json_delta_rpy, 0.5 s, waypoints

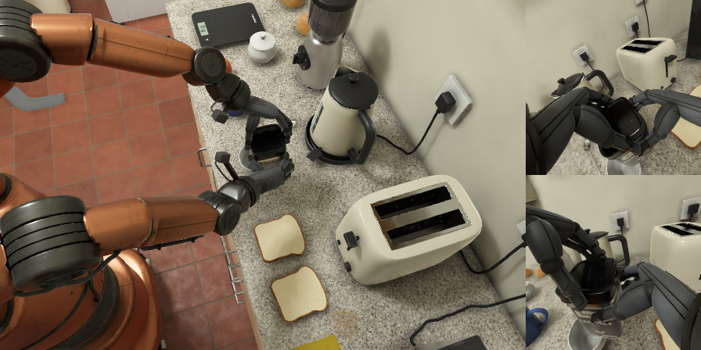R 667 22 166, 23 82 -52, 96 -27 0, 66, tips 11 0 105, 18 79 106, 4 79 106, -11 76 103. L 671 37 208, 0 -43 -90, -100 8 -4, 75, tips 13 8 104, 16 -80 105, 2 -80 105, -11 -81 102. Camera 505 -386 921, 16 43 -89, 95 -30 3

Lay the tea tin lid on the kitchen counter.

{"right": {"position": {"x": -0.1, "y": -0.3, "z": -2.1}, "rotation": {"roll": 0.0, "pitch": 0.4, "yaw": -0.1}, "grip": 0.64, "thumb": {"thumb_x": 6.9, "thumb_y": 62.0, "thumb_z": -19.1}, "index": {"index_x": -0.4, "index_y": -31.4, "index_z": -2.1}, "middle": {"middle_x": -0.2, "middle_y": -26.0, "middle_z": -5.1}, "ring": {"ring_x": 0.9, "ring_y": -6.9, "ring_z": 0.3}}, "left": {"position": {"x": 0.1, "y": 0.8, "z": 4.8}, "rotation": {"roll": -0.3, "pitch": -0.7, "yaw": 0.1}, "grip": 0.74, "thumb": {"thumb_x": 4.4, "thumb_y": -70.8, "thumb_z": -16.0}, "index": {"index_x": 0.3, "index_y": 39.9, "index_z": -6.7}, "middle": {"middle_x": 1.1, "middle_y": 21.0, "middle_z": -2.9}, "ring": {"ring_x": 1.0, "ring_y": 8.0, "ring_z": 0.0}}}
